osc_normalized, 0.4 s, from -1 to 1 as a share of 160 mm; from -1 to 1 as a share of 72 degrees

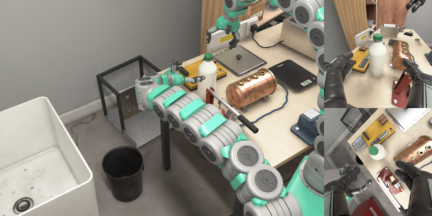R 625 -451 344, 32 -13 -94, -82 -54 -20, 80, tips 0 -49 145, 12 48 146, -12 47 147. L 703 -346 225, -10 -95 -28, -99 11 -1, 112, tips 0 65 145, 12 -64 147, -12 -64 146. Camera 28 722 1176, 46 -58 -68, -81 -59 -4

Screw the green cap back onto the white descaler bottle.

[0.001, 0.001, 0.000, 0.000, 0.000, 0.000, -0.27, 0.000, 0.000, 0.000, 0.000, 0.000, 0.000, 0.000, 0.000, 0.000, 0.002, 0.012, 0.013, 0.000, 0.000, 0.000, -0.78, 0.000, 0.000, 0.000, 0.000, 0.000, 0.000, 0.000, 0.000, 0.000]
